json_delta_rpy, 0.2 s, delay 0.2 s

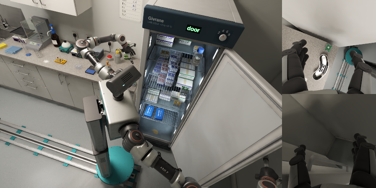R 767 -618 401, 87 34 -37, 7 -82 -57, 126, tips 0 -76 145, 23 74 147, 0 74 147, -23 74 147. L 337 593 355, 47 -16 -87, -31 -95 0, 118, tips 0 68 145, 23 -67 147, 0 -67 146, -23 -67 146. Base. Camera -91 -614 1242, 29 61 -74, 94 -33 9

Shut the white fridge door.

{"right": {"position": {"x": -19.6, "y": 5.2, "z": -1.6}, "rotation": {"roll": -0.6, "pitch": 0.8, "yaw": 1.5}}}
